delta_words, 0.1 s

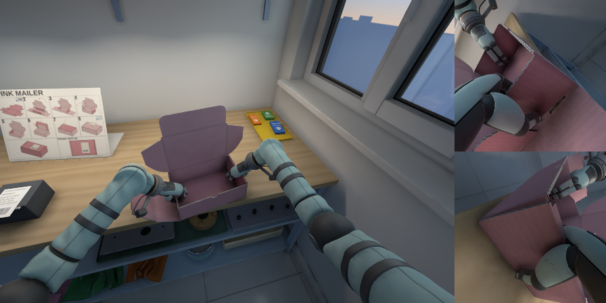R 40 559 493, -11 92 38, -96 1 -30, 6, tips 13 29 104, 17 47 104, 3 49 104. L -167 555 383, -6 99 16, -91 1 -41, 0, tips 14 -36 102, 17 -45 103, 5 -47 104. Base. Head -7 33. Camera 1378, 1 65 76, 100 -2 0

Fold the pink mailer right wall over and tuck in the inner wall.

R right 0 tipleft 1 close 6t500510497i500499500m500498499 L down 1t505474484i499517491m500510495 B500500500
